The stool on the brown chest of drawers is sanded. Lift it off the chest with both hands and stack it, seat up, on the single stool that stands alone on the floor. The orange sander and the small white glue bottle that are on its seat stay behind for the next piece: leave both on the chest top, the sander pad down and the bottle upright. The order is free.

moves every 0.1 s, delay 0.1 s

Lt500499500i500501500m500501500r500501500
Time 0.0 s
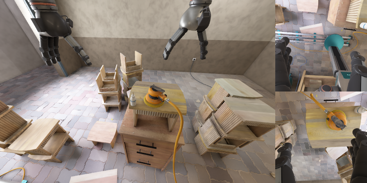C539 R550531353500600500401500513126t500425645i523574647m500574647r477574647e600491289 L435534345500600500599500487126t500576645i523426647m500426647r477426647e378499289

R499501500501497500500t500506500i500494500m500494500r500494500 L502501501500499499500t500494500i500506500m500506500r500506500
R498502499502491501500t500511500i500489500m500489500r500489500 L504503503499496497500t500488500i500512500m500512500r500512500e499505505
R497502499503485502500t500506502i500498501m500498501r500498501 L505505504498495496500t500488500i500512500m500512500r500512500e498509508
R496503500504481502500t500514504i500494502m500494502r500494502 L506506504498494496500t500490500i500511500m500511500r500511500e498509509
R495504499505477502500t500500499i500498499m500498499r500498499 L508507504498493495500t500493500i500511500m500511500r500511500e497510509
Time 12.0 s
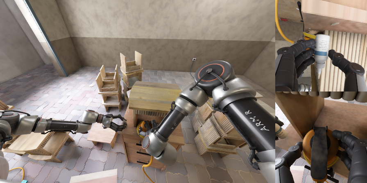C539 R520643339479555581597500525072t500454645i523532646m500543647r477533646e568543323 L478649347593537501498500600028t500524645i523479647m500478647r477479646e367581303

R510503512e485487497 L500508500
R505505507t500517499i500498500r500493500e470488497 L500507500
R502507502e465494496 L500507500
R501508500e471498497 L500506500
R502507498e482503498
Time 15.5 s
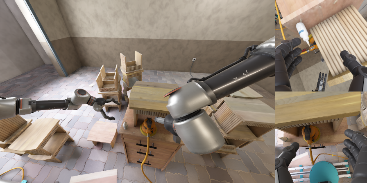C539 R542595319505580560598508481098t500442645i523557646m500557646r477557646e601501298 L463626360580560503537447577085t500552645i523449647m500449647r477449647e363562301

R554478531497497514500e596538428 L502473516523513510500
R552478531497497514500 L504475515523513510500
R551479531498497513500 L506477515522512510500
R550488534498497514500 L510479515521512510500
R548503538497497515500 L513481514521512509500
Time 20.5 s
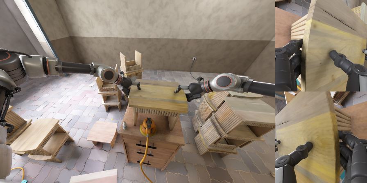C539 R569597368448571548577563489034t500473643i523533647m500525646r477520645e648541274 L499597379562571532577437489036t500527643i523466647m500474646r477477645e391533323

R498462501 L502461500
R498460506e491475505 L503459505e511474497
R499459513e487474510 L504459512
R500460519 L505460518
R500466523 L505466522
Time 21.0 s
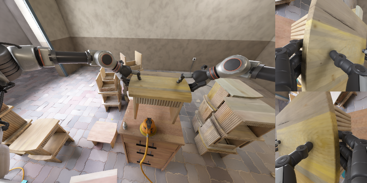C539 R570579373448571548576564489034t500473643i523533647m500524646r477520645e647535275 L499579384563571532577437489035t500527643i523466647m500474645r477478646e391528322

R500471525 L505471524
R500476523 L506476522
R500479519 L505478518
R499481514 L505481513
R498483510 L504482509
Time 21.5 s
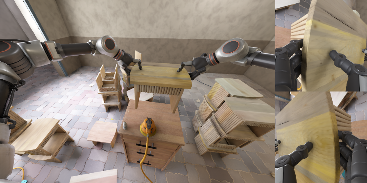C539 R572569386448571548576564489033t500473643i523533647m500524646r477520645e640532283 L501569396563571532577437489035t500527643i523466647m500475645r477478646e398528325

R497487504 L503486503
hold
R496492497
hold
hold
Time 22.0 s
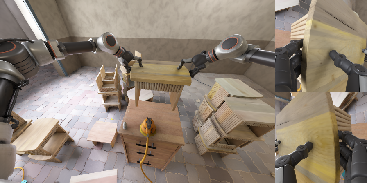C539 R572567389448571548576564489033t500473643i523533647m500524646r477520645e638532285 L502567400563571532577437489035t500527643i523466647m500474645r477478646e401528327

B500503500
B500508499
B500515499
B500521499
Rt500522493i500479494m500481494r500487497 Lt500478493i500518495r500516495 B500526498
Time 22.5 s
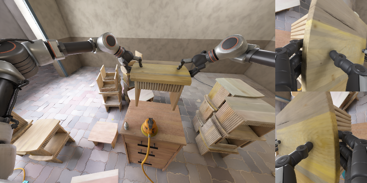C539 R572567389448570548576564489033t500473643i523533647m500524646r477520645e639532285 L501567400563571532577437489035t500527643i523466647m500474645r477478646e401528327

B500532497
B500537497
B499542497
B499547496
B500551495
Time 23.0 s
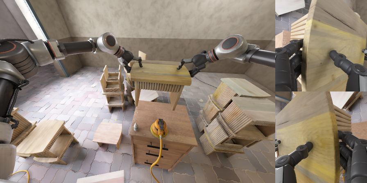C539 R572567389448571548576564489033t500473643i523533646m500524645r477520645e640532285 L501567399563571532577437489035t500527643i523467647m500475645r477478646e402528326

B499555495
B498559496
B499562495
B499565495
B497567495
